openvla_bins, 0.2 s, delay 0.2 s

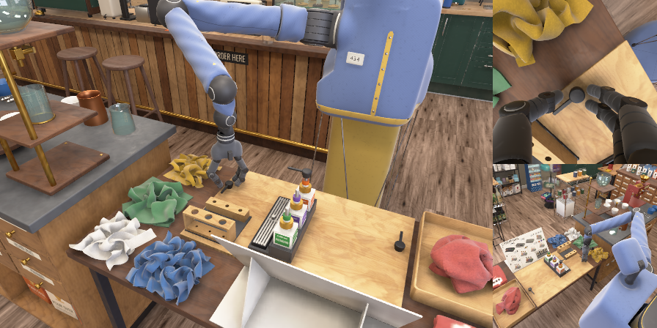R -68 63 1268, 1 83 56, 94 -20 28, 40, tips 0 -32 176, 15 30 178, -15 30 178. Base. Camera 803, -1 -83 -56

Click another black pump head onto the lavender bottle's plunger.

128 129 128 128 128 128 45 128 131 128 128 126 128 128 125 128 128 128 128
